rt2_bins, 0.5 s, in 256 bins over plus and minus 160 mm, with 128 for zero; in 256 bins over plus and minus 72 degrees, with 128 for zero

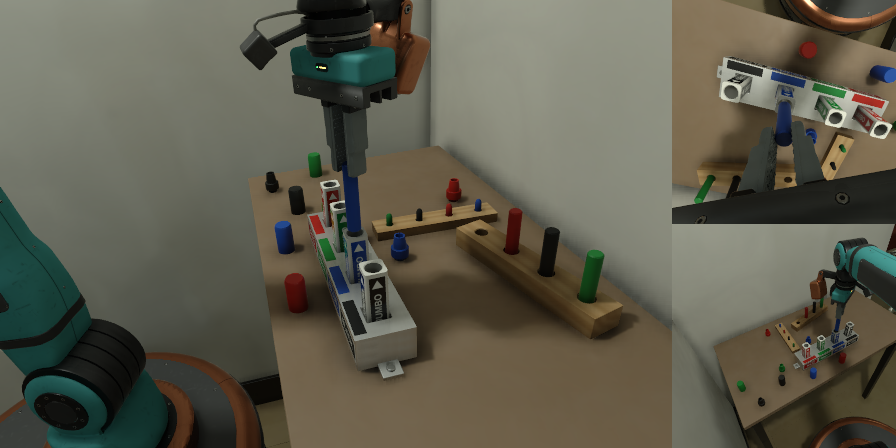R 451 -211 201, 0 0 -100, -31 95 0, 16. Camera 266 -667 402, 29 82 -49, 92 -38 -9

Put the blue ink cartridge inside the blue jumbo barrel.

0 129 128 87 128 128 128 223
